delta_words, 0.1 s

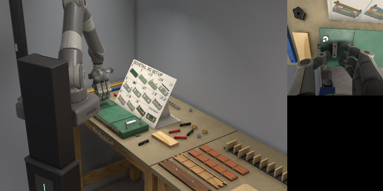R -255 961 2170, 3 100 -2, 58 -3 -81, 27, tips 0 -26 176, 30 23 178, 0 24 178, -30 24 178. Base. Camera 1053, 0 40 91, 100 0 0

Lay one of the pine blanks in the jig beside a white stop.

R left 1 up 3 away 8 ccw 5 open 11t500492500i500509500m500508500r500508500 B500500500
